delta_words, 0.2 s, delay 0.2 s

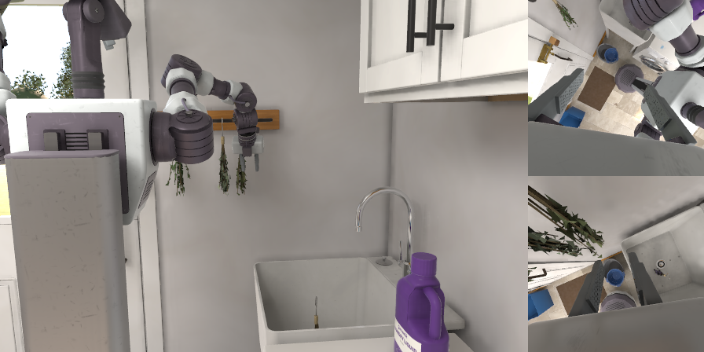R -53 213 1516, 4 87 50, 100 0 -9, 40. L -434 -197 1198, 29 94 16, 37 4 -93, 104. Camera 932, 0 15 99, 100 1 0

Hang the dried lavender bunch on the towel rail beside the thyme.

R right 15 down 102 near 3 tipaway 6 cw 2 tipright 1 L left 1 near 1 tipaway 0
